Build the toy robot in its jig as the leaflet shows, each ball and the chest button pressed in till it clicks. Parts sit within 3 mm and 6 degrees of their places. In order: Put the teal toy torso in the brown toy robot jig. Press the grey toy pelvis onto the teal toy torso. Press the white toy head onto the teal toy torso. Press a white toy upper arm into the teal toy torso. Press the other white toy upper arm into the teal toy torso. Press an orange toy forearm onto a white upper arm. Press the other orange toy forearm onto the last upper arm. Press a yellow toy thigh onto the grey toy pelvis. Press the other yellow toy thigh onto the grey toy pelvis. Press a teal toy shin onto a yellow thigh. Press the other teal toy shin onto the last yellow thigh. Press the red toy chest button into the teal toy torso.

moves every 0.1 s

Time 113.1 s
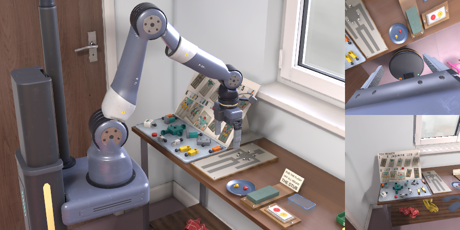C524 R543705652500600500544500410110e478595633

hold
B501504501
B503513503
B506526506
B509538510
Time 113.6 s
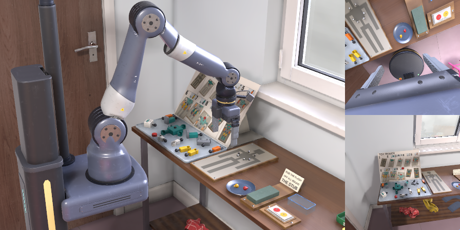C524 R541705661500600500545500411110e477595639

R499500502 B511548512
B513555514
B514560515
B514561515
B513559515
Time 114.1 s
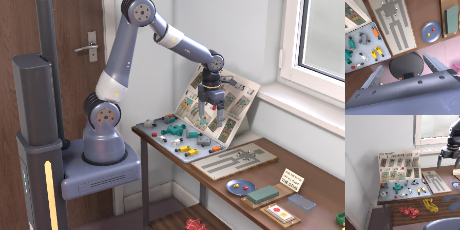C524 R531705698500600500550500413110e468595671

B512554514
B511547512
B509537509
B506525506
B503513503
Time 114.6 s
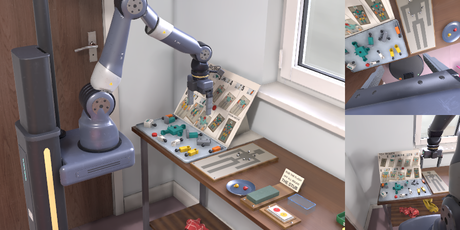C524 R523705722500600500553499415110e460595696

hold
hold
hold
hold
R497504506500495500464
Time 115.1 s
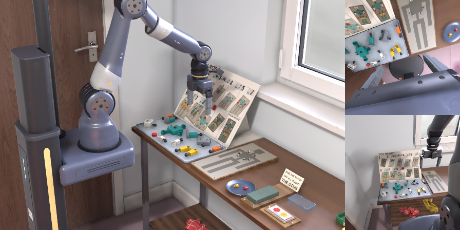C524 R523705722500600500554500416110e460595697

R494510514500488500500
R489518526500478500500
R485525535500469500500
R483529540500465500500
R483530542500463500500
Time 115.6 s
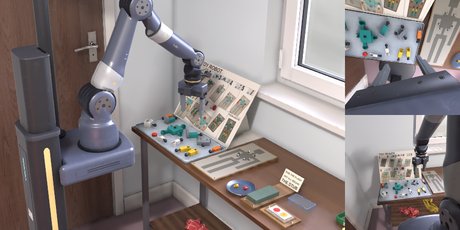C524 R517716737500600499585499447074e464599706

R483529543501463500500
R483529543501463500500
R483529542501463500500
R483529542501463500500
R484529541500464501500
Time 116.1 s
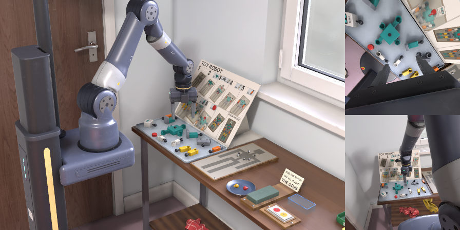C524 R507734763500600500598500520074e469608723

R485530539500465501500
R487528532501473500500
R490523523501482500500
R494516514501491500500
R498510506501497500500
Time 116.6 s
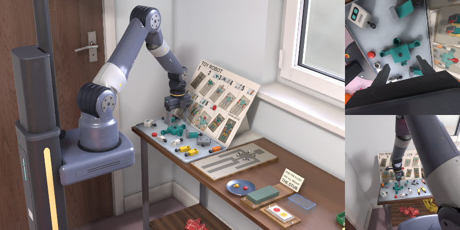C524 R502746777500600499584500554074e470619737

R499505501
hold
hold
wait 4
R500498498
hold
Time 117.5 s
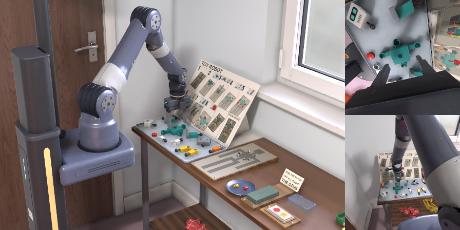C524 R502748777500600500584500555074e471620738

hold
hold
R498503500
R496507501
R496511501500501500500
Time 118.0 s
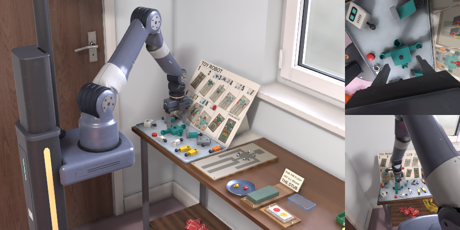C524 R501749777500600500584500555074e471621739

R498514500
R499513500
R499510499
R500506499
R500504499
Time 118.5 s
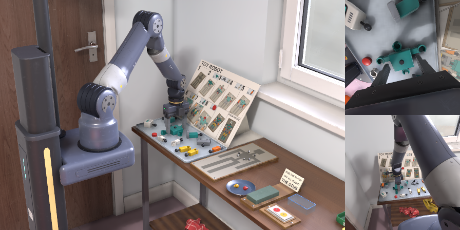C524 R501755778500600500584500554074e472625742

hold
hold
R500499499500500500460
R500499499500500500460
R500500499500500500460
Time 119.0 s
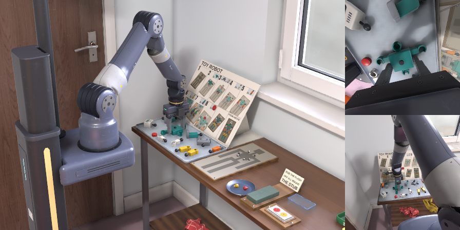C524 R501756778500600500584500554056e473626742

R500500499500500500460
R500500499500500500490
R500500499500500500490
R499500499500500500490
hold
hold
R500500499
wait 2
R500492499
R501482498
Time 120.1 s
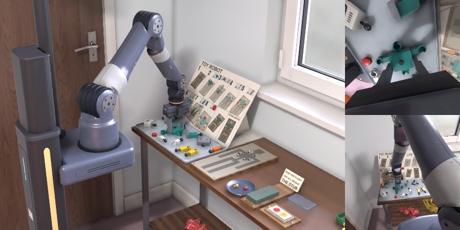C524 R500755778500600500584500554055e472625741

R506473493
R512469486500502500500
R523475476500507500500
R532485466500512500500
R536494462500518500500
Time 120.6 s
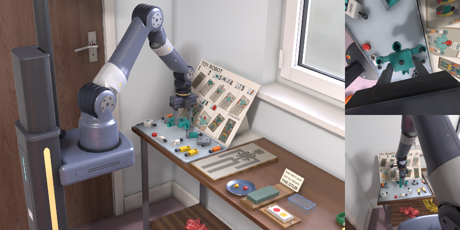C524 R510742768500600500589500546055e474617731

R537498461500523500500
R537499461500526499500
R537499461500527499500
R538499461500528500500
R537500461499527500500
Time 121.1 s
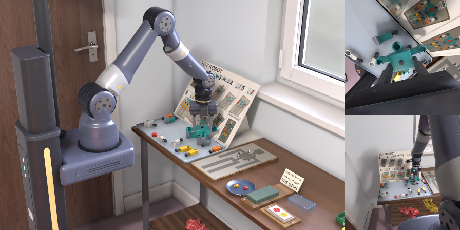C524 R528742749500600501600500504055e485617718

R537500460499527500500
R537499461500527499500
R538499462500527499500
R538499461499527500500
R537499464500527500500
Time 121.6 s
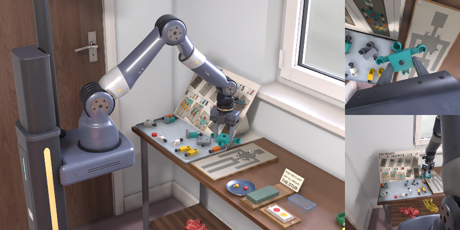C524 R549742728500600500589500454055e495622706

R538500467500528499500
R535500478499525499500
R530501491499522500500
R522508501500516500500
R515516505500510499500
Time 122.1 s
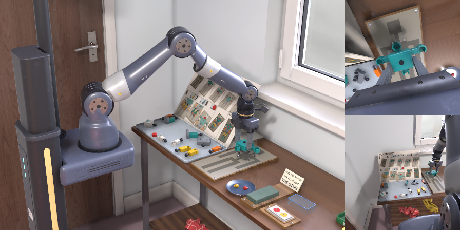C524 R567743716499600500559500419055e504632701

R507516504500505499500
R502511502
R500505500
R499501500
hold
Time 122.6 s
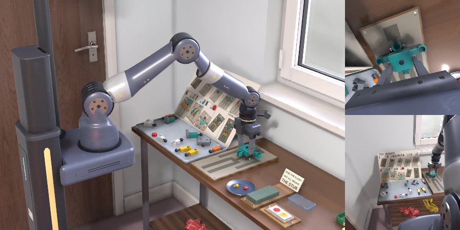C524 R570749717500600500553500415055e506637702

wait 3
R499499500
hold
R499499500
hold
hold
R499502501
R498506502
R498507502
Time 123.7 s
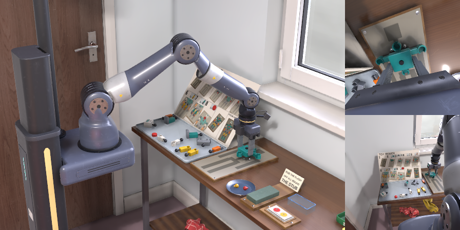C524 R570750718500600500553500415055e506638703

R499506500
R499506500
R499505500
R499503500
R500502499
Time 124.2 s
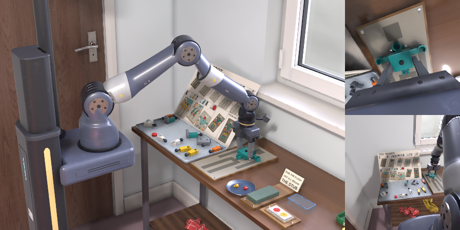C524 R570754718500600500553500415055e507639703

hold
R499501499
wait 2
R499500500
R499499500500500500510
R499499500500500500507
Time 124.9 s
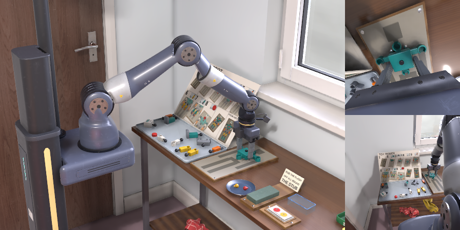C524 R570754718500600501553501415063e507640703

hold
hold
R500498499
R500491499
R498483500
R493479504
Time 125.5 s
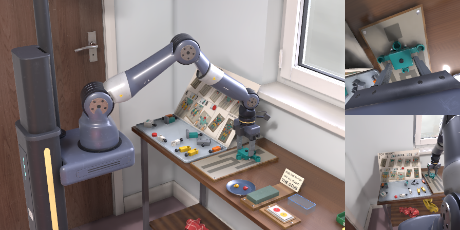C524 R570750718500600500553500415062e506637703

R486481509500501500500
R479485515500508500500
R474491518500517500512
R473496519500529500500
R475498517500539500500
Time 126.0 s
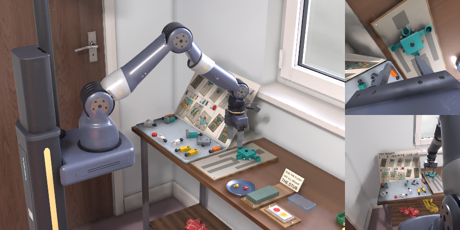C524 R559744726500600500530500404073e499628707

R477499515500543500500
R478499515500545500500
R479499515500545501500
R479499515500546501500
R479500514500546500500
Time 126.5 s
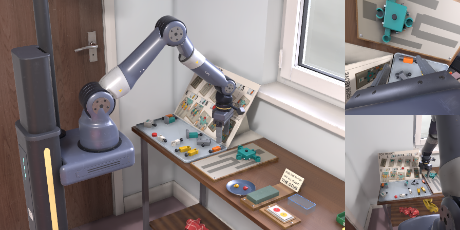C524 R547744735500600500449500414074e494623712

R479500514500545500500
R479500514500545500500
R480500514500545500500
R480501513500543500500
R481502512500540500500
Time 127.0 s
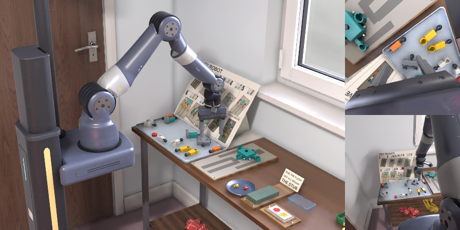C524 R536744743500600500402500481074e489621717

R482503512500530500500
R484505511500519500500
R489506508501510500500
R493507504
R497504501500500500500
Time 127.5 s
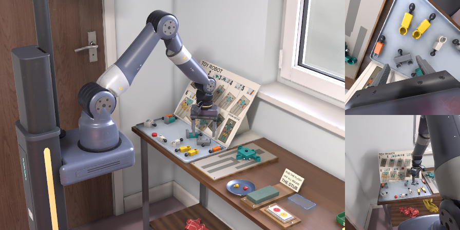C524 R529747748500600500401500514074e487621721

hold
hold
hold
hold
R500504499
R501508499
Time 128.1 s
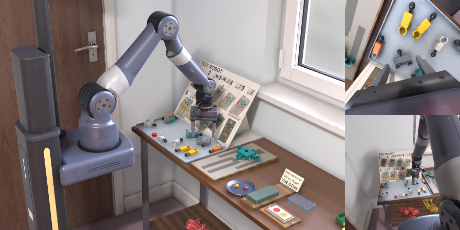C524 R529749748500600500401500514074e487622721

R501513498
R501515498
R500515499
R500512500
R499507500
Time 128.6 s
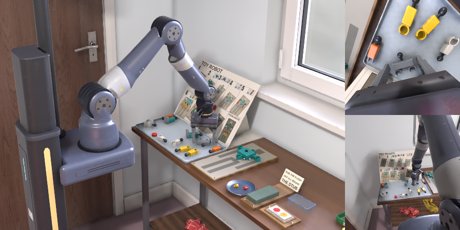C524 R530757748500600500401500514074e490627723

R499504499
hold
hold
R500499500500500500460
R500499500500500500460
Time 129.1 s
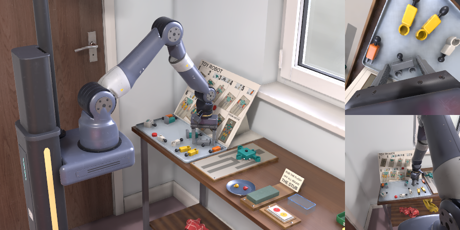C524 R530757748500600500401500514068e491627724

R500500499500500500460
R499500499500500500460
R499499499500500499460
R499499499501500499490
R500499499501500500490
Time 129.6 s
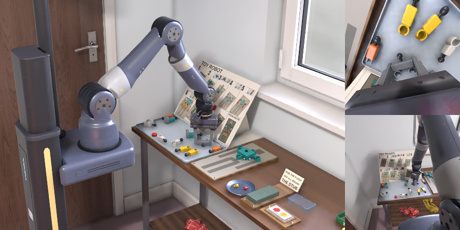C524 R530757748500600500401500514055e491627724

R500500499500500500490
hold
R499499500
hold
hold
hold
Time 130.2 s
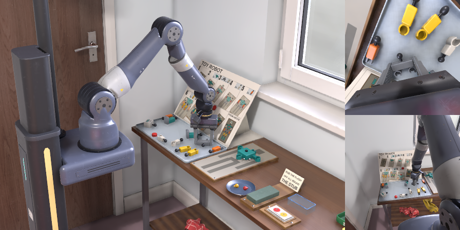C524 R530757748500600500401500514055e491627724

R500492499
R500483498
R503474494
R508471489500497501500
R513476483500489501500
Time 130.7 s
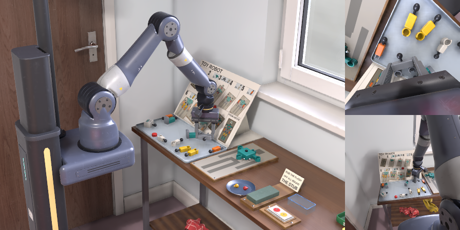C524 R531748746500600500401500512055e488621720

R517485478500479500500
R518493476500469500500
R517496477500461500500
R516498479500457500500
R515499480500456499500
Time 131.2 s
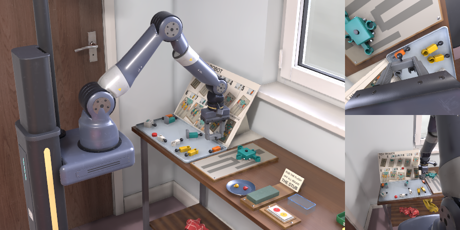C524 R540743735500600500408500461055e491620712

R515500480500455499500
R515499480500455500500
R514499480500456500500
R514500481500456500500
R515501480500455500500
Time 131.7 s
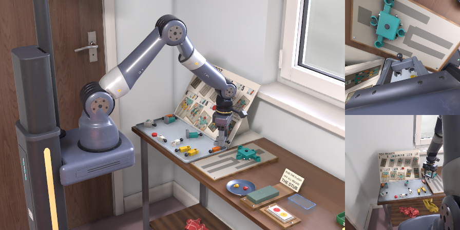C524 R549743723500600500476500403055e495622706

R514502481500456500500
R514502482500457500500
R513503482500461500500
R512505483500471499500
R510507485500481499500
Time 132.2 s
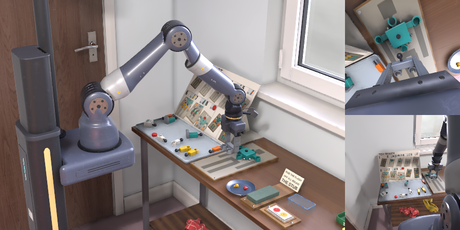C524 R557746713500600500546500411055e499626700

R507508490500491500500
R503507495500497500500
R501504498
hold
hold
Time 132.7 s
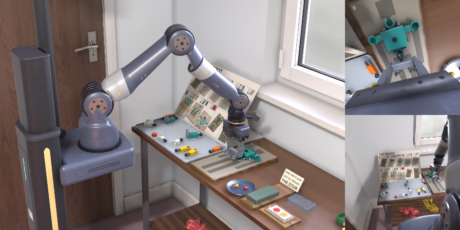C524 R559749711500600500553500415055e502628699

hold
R499503500
R499508500
R500510500
R500510500
R500509500
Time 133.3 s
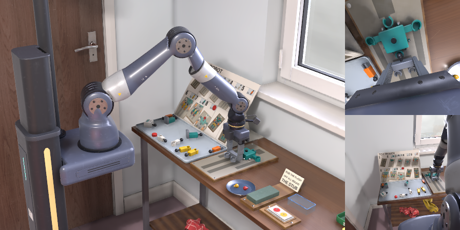C524 R559753711500600500553500415055e503631699

R499508499
R499507499
R498506499
R498507499
R498508499
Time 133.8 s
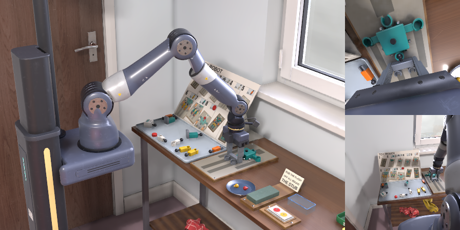C524 R559755711501600500553499415055e504633700

R498509499
hold
hold
R498504500
R498500500500500501510
R498499500500500501507
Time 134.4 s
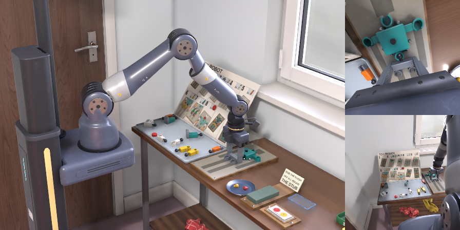C524 R559755711500600500553500415060e504633700

hold
hold
R500498499
R500491499
R498482501
R492476507500499500500
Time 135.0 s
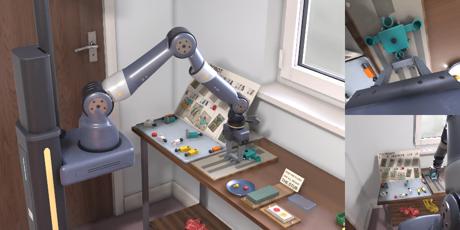C524 R559753711500600500553500415062e503630699

R484475514500498500500
R473482524500493500500
R464489533500487500490
R460496537500480500500
R459498537500473500500
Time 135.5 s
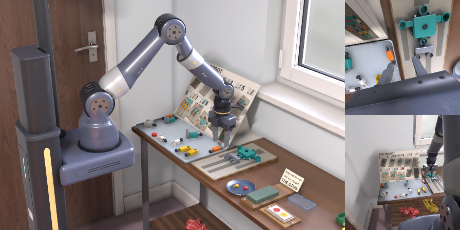C524 R544744725500600500569500427052e492620707

R458499537501469500500
R458499538501466501500
R459500538500465501500
R460500537500466500500
R459499537501466500500
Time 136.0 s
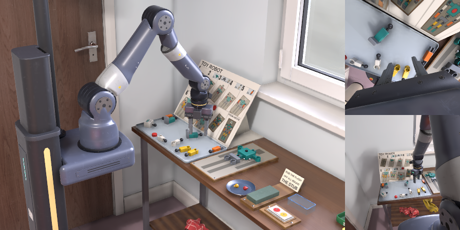C524 R522744747500600500598500482052e481615720

R459499537501466500500
R459500537500466501500
R459500537500466501500
R460499537501466500500
R460499538501466500500
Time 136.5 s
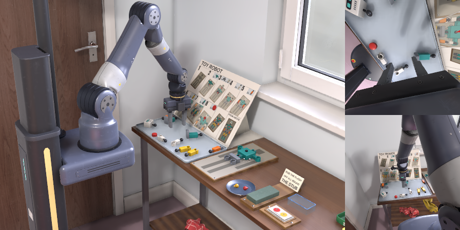C524 R502744765500600500592500539052e469614732

R460499537501466500500
R461500536500467501500
R461501536500469501500
R463502534501474500500
R467504530501481500500
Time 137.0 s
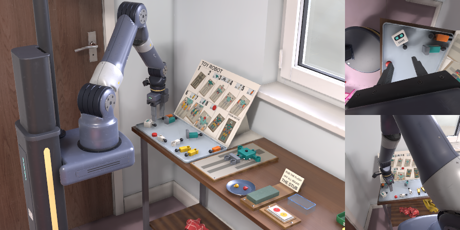C524 R478744788500600500549500587052e456617743

R475506523500488501500
R485507514500494501500
R493507506
R497504502501500500500
R499501500
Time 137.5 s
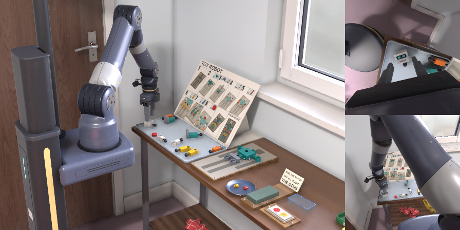C524 R470748796500600500538500592052e452621749

hold
hold
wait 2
R501499499
R501499498
hold
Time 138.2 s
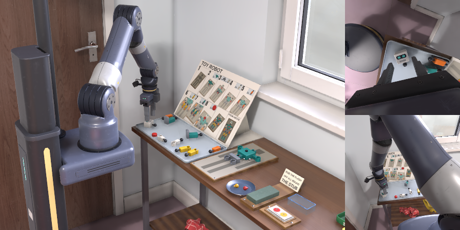C524 R471748795500600500538500592052e453621749

R500499499
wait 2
R499503499
R497508498500499500500
R497513498
R498515499500499500500
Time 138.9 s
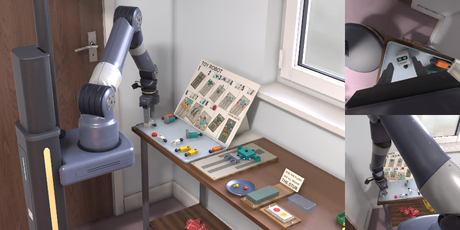C524 R470751795500600500537500593052e453623750

R499513499
R500511499
R500507499
R500504499
hold
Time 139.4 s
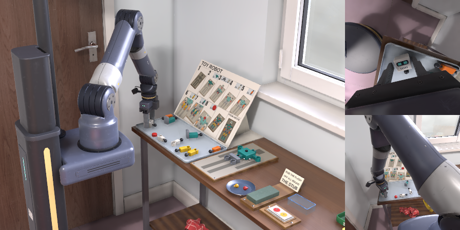C524 R470757795500600500537500593052e454626753

hold
R500499499500500500460
R500499499500500500460
R500500499500500500460
R500500499500500500460
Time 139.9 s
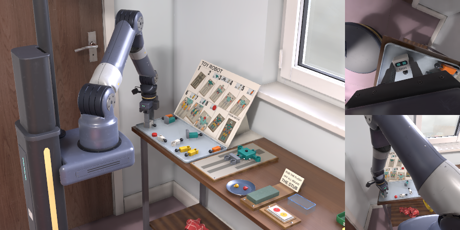C524 R470757795500600500537500593037e454626753

R500500499500500500490
R500500499501500500490
R500500499501500500490
R500500499500500500500
hold
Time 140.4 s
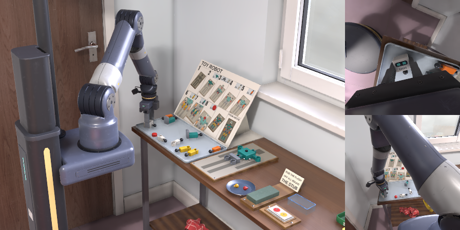C524 R470757795500600500537500593037e454626753

hold
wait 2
R500492499
R501483499
R506473495
R514469489500501500500
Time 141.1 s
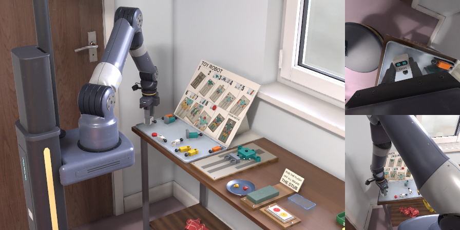C524 R471750794500600500537500593037e453622749

R526475480500505500500
R537486472500510500500
R542494468500516500500
R543498467500520500500
R543499467500524499500
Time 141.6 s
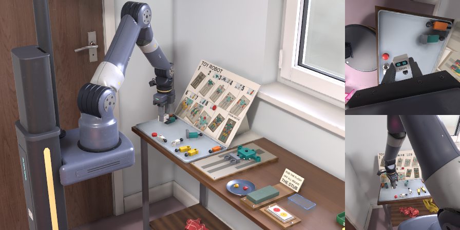C524 R490743780499600501557500582037e463616738

R544499467499528499500
R543499468499529500500
R542500468500529500500
R543499467500529499500
R543499468500529499500
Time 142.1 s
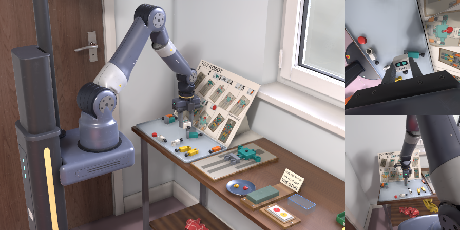C524 R511743764500600501589500546037e476616728

R543499468500529500500
R542500468499528500500
R543500467499529500500
R543499468500529499500
R543499468500529499500
